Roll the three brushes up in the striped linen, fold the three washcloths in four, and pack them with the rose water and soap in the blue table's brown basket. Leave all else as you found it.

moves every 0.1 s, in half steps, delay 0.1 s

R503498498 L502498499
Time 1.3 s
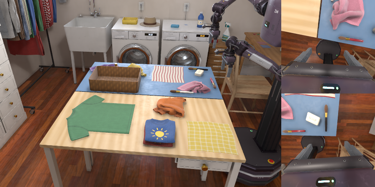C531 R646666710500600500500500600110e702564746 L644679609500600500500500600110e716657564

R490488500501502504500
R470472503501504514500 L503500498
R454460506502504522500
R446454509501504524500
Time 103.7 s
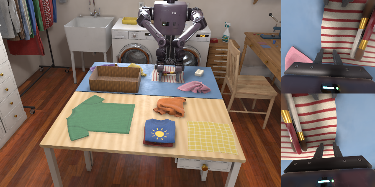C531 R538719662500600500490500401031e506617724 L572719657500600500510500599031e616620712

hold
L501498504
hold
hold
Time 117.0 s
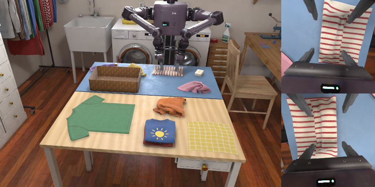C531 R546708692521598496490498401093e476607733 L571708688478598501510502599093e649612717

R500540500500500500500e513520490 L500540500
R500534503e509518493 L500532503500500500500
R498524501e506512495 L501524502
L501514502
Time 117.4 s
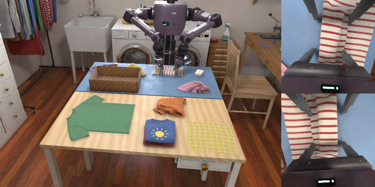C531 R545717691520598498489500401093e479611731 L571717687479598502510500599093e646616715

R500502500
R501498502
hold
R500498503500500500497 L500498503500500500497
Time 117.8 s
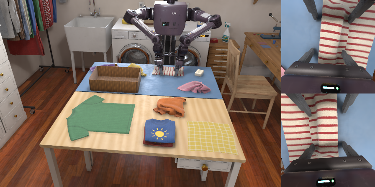C531 R545719691520598498489500401093e479612731 L571719687479598502510500599093e646617715

hold
hold
L500498500500500500497
R500498503500500500497 L500498500500500500497
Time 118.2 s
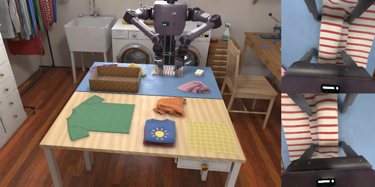C531 R545719691520598498489500401090e479612731 L571719687479598502510500599089e646617715

L500498503
R501498502500500500497 L500498503500500500497
hold
R500500503500500500497 L501500502500500500497
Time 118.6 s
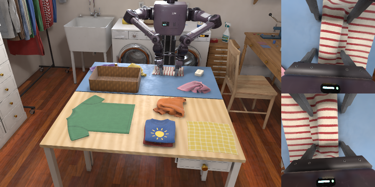C531 R545719691521598498489500401084e479612731 L571719686479598502510500599084e646617715

hold
R498498501500500500497 L500498503500500500497
hold
R501498502500500500497 L500498503500500500497
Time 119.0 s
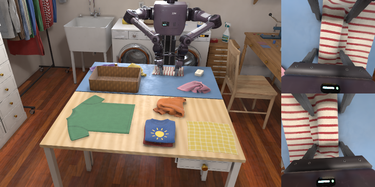C531 R545719691520598498489500401078e479612731 L571719687479598502510500599078e646617715

hold
R500498503500500500497 L501500502500500500497
hold
L500498503
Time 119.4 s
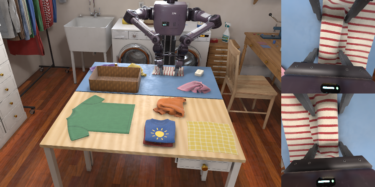C531 R545719691520598498489500401072e479612731 L571719686479598502510500599072e646617715

R500500503499500498497 L500498503497500500497
hold
R500498503500500500497 L501498502500500500497
R500498500
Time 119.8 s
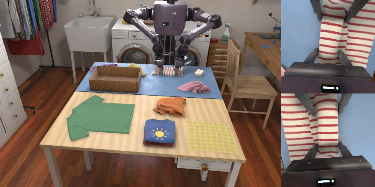C531 R545719691521598498489500401066e479612731 L571719687479598501510501599066e646617715

R500498500498500501497 L498498501500500500497
hold
R500498503500500500497 L500498503500500500497
hold
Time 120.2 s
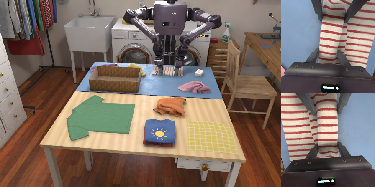C531 R545719691521598498489500401061e479612731 L571719687479598502511500599060e646617715

hold
L501500502
hold
hold
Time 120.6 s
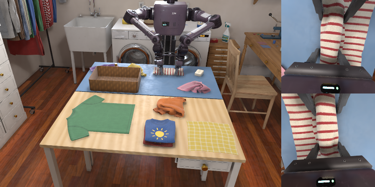C531 R545719691521598498489500401060e479612731 L571719686479598502511500599060e646617715

R501498502500500500497 L500498503500500500497
hold
hold
L501500502500500500497
R500500503500500500497
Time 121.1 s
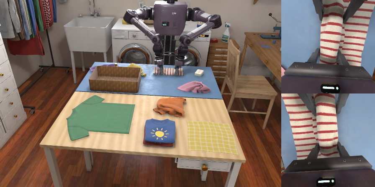C531 R545719691521598498489500401057e479612731 L571719687479598502511500599057e646617715

L500498503
hold
hold
R498498501500500500497 L501498502500500500497
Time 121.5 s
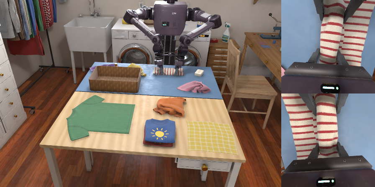C531 R545719691521598498489500401055e479612731 L571719687479598502510500599054e646617715

hold
R500498503498500501497 L500500500500500500497
L498500501
R500498503500500500497 L500498503500500500497
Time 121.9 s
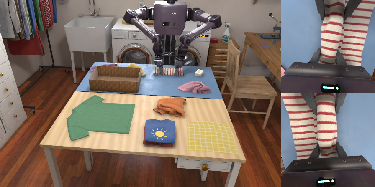C531 R545719691521598498489500401049e479612731 L571719687479598502511500599048e646617715

hold
hold
hold
R501500502500500500497 L500498503497500500497
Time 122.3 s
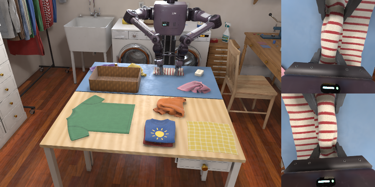C531 R545719691520598498489500401047e479612731 L571719687479598502511500599046e646617715

hold
R500498503500498500497 L500500500500500500497
R500498503
L500498500500498500497
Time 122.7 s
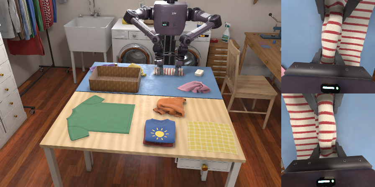C531 R545719691520598498489500401046e479612731 L571719687479598502511500599040e646617715

hold
hold
L498498501498500501497
hold
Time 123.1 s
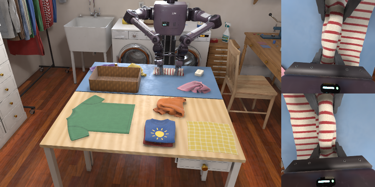C531 R545719691520598498489500401046e479612731 L571719687479598502510500599038e646617715

L500500500500500500497
hold
hold
hold
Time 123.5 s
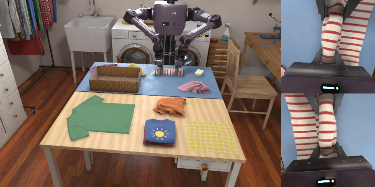C531 R545719691520598498489500401046e479612731 L571718687479598502511500599037e646617715

hold
hold
Re497518500
Re487538503
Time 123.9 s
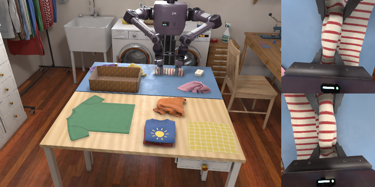C531 R545719691520598498489500401046e479612731 L571718687479598502511500599037e646617715

Re482554503
Re485560507
Re486562511
Re490556510
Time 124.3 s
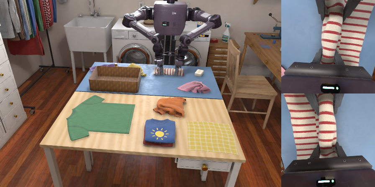C531 R545719691520598498490500401046e475622732 L571718687479598502511500599037e646617715

Re496558511
Re500562513
Re503558513
Re507556512
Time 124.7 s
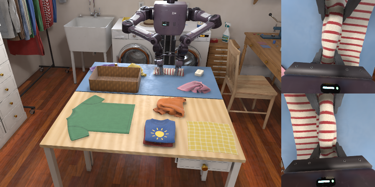C531 R545719691520598498490500401046e473635735 L571719686479598502511500599037e646617715

R501500502500500500500e510554513
R501500502e514556515
Re515550513
R501492502493500501500 L500494503493498501500
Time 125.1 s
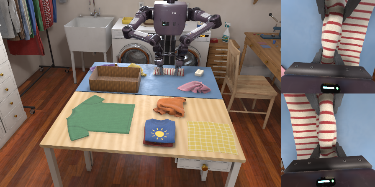C531 R545719691520598498489500401046e475647738 L571719686479598502511500599037e646617715

R500484500484500499500e482490506 L500486500483498501500
R500478500478500502500e474476505 L500480500478500502497
R500478500477500503500e475472504 L498480501476500501500
R500482500477500503500e475472504 L500484500476498501500
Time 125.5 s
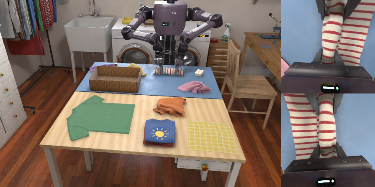C531 R545716690520597488490490401046e472647741 L571716686478597492511510599037e649616716

R499486498476500501500e476482508 L499486498476498501500
R500490497476500501497 L499488498474500502500
R499488498474500502497 L499488498472500504500e511498504
R500488500471500502500 L500488500472500504497e512498506
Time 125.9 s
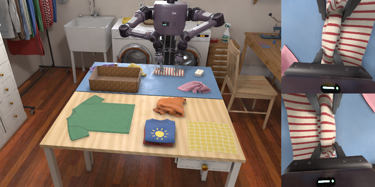C531 R545714690518594472490474404043e467644743 L571714686477594476509526596034e652615718

R500490500471500502500e482514522 L500488500471500502500e511500504
R500490500471500502497e483516523 L500490500470500503500e510506503
R500492500481500502500e489510516 L500496500481500502500
R501498502493500501497
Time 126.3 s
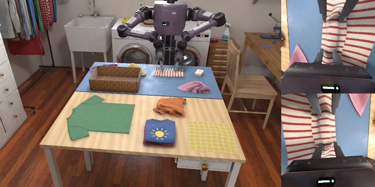C531 R545711689516585451490452413038e462646747 L571711685475585454508549587031e655615719

hold
L501500502500500500503
hold
R501496504500500500497 L501496504500500500497
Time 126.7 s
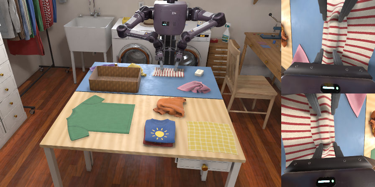C531 R545711689516584448490449415035e462646748 L571711685475584452508551585031e655615719

R503490510506500501500 L503488510506500498500
R507482515512502503497 L506480518514498495500
R507482519519502505500 L508480524518498494500
R510488525524502504497e531480466 L509488528522498493500
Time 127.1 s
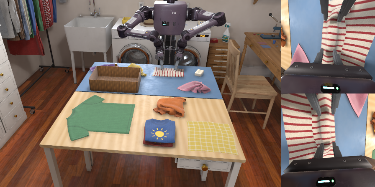C531 R546709691515586452490453412029e464646746 L571709687476587456509547588031e655613719

R509496531526502505500e529470465 L508496529525498490500
R510502535529502505497e529466465 L507502532528498491500
R507508535531502504500e530468470 L504508532528498491497
R506510531531502504497e528470474 L505510529528498491500
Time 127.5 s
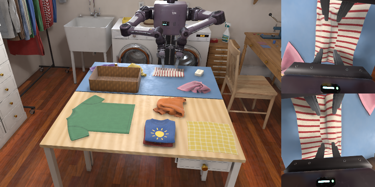C531 R548708696512594467490468406023e470640739 L573708692482594470510532594034e653611718

R506512524528502504500e526474478 L503514520528500491497
R504516515524502502497e524476482 L503516513525500493500
R502524509521500501500e519480485 L501522507521500494497
R499528506518500501497e520486487 L501528504516500495500
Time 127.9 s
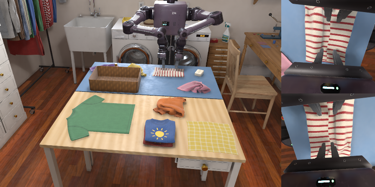C531 R549711701509599490489491401017e475634734 L574711697489599493510508599031e648611716

R500518503511500501500e515492491 L501520504510500497500
L500506503503500500497
L500498503500500500500
L500498503500500500497
